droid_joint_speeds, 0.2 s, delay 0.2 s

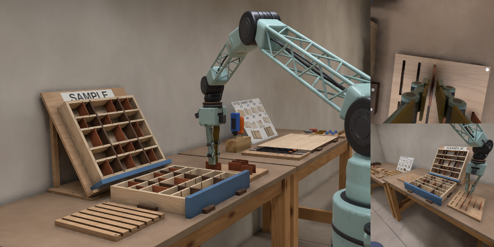R joints 34 61 61 0 58 -36, 863 -571 69, 0 0 -100, 3 -100 0, 16. Torso joints 149. Camera -177 1108 477, 58 -81 -12, -82 -58 -2

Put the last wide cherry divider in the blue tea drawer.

[0.00, 0.01, 0.00, 0.00, 0.00, 0.00, 0.91, 0.000]
